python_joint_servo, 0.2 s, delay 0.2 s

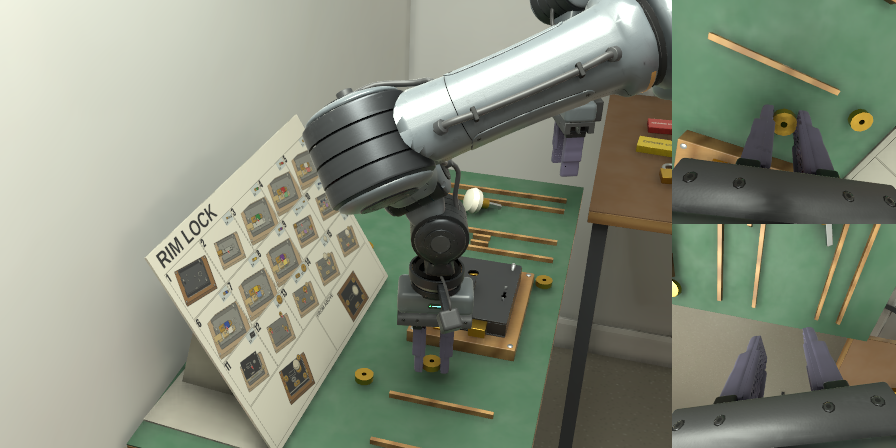R joints 75 76 -123 140 -58 -37 -58, 188 -306 132, 0 0 -100, 38 -93 0, 40. L joints 71 31 -120 110 -56 -28 87, 307 148 41, 0 0 -100, 98 22 0, 23. Torso joints 593. Base. Camera 124 1078 826, 27 -81 -52, -95 -31 -2
right.servo_j([1.315, 1.322, -2.150, 2.446, -1.007, -0.647, -1.007])
right.gripper.move(0.040)
left.servo_j([1.239, 0.542, -2.095, 1.914, -0.982, -0.494, 1.520])
left.gripper.move(0.023)
torso.move(0.593)
base.move(0.000, 0.000, 0.000)

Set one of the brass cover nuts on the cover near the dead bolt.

left.servo_j([1.291, 0.419, -1.997, 1.997, -1.178, -0.449, 1.831])
left.gripper.move(0.000)
